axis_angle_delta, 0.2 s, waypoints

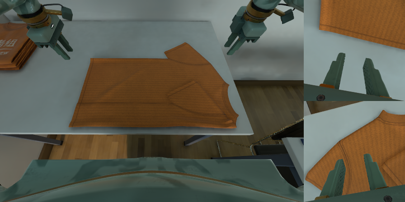R 577 -312 148, 8 0 -100, -100 -1 -8, 32. L 553 331 146, 8 0 -100, -100 0 -8, 32. Base. Head 0 63. Camera 174 0 471, 45 0 -89, 0 -100 0

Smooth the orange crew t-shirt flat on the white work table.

right position: 0.0 0.0 0.0
left position: 0.0 0.0 0.0
base: 2.0 0.1 0.0
